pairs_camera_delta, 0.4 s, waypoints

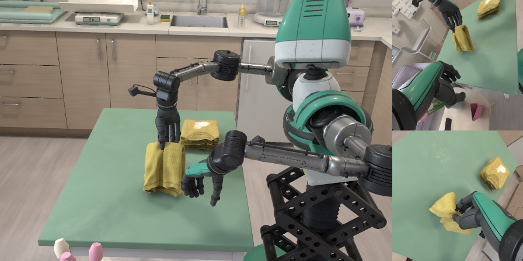R -106 51 1389, 1 100 -3, -6 3 100, 0, tips 17 44 122, 22 60 126, 4 58 125, -13 53 122, -28 55 109. L 27 170 1120, -2 89 46, 62 37 -69, 39, tips 15 -20 124, 21 -74 125, 4 -74 125, -12 -75 122, -27 -76 109. Base. Camera 850, 3 -89 -46

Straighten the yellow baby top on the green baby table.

R: position x=+4 y=-30 z=-1 rotation rx=+0.4 ry=-2.1 rz=-1.1 grip=-1 thumb thumb_x=+1 thumb_y=+22 thumb_z=-11 index index_x=-2 index_y=-18 index_z=-7 middle middle_x=+1 middle_y=-8 middle_z=-4 ring ring_x=+0 ring_y=+0 ring_z=+0 little little_x=+0 little_y=+0 little_z=+0 | L: position x=+0 y=+0 z=+0 grip=+1 thumb thumb_x=+0 thumb_y=+0 thumb_z=+0 middle middle_x=+0 middle_y=+0 middle_z=+0 ring ring_x=+0 ring_y=+0 ring_z=+0 little little_x=+0 little_y=+0 little_z=+0 | base forward=+0 left=+0 turn_left=+0.0
